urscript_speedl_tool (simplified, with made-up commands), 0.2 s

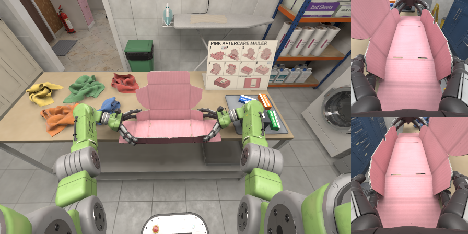R 137 645 452, -88 47 -2, -3 0 100, 126, tips 18 -94 132, 18 89 137, -18 75 145, -18 -78 144. L -193 644 442, 88 47 2, 3 0 -100, 126, tips 18 88 137, 18 -94 135, -18 -79 143, -18 91 136. Base. Head -3 52. Camera 1505, 0 78 62, 100 0 0

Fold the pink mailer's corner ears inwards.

right: speedl(in_tool([0.006, -0.003, 0.008, 0.00, 0.00, 0.00]), a=5)
right: rq_move(0)
right: set_thumb([0.000, 0.008, 0.007])
right: set_index([0.000, -0.008, 0.004])
right: set_middle([0.000, -0.007, 0.005])
right: set_ring([0.000, 0.008, 0.004])
left: speedl(in_tool([0.007, 0.004, 0.010, 0.00, 0.00, 0.00]), a=5)
left: rq_move(0)
left: set_thumb([0.000, -0.011, 0.004])
left: set_index([0.000, 0.006, 0.002])
left: set_middle([0.000, 0.010, 0.004])
left: set_ring([0.000, -0.006, 0.001])
set_base([0.000, 0.000, 0.00])
set_head([0.00, 0.00])
